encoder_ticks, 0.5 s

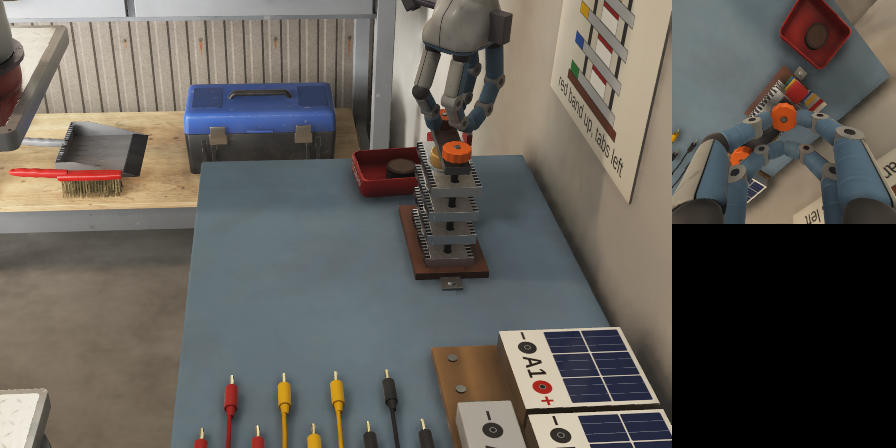R joints 15 42 88 0 49 -58, 841 -163 1001, 0 0 -100, 73 68 0, 22, tips 18 -19 146, 18 19 147, -18 4 141, -18 -5 141. Torso joints 500. Camera 630 -1082 1455, 7 84 -54, 100 -7 1
2218,2531,3049,2045,2610,1389,22,18,-19,146,18,19,147,-18,4,141,-18,-5,141,500

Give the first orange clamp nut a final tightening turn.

2226,2509,3091,2047,2587,2070,7,19,20,122,18,-34,107,-18,-32,112,-18,32,112,500
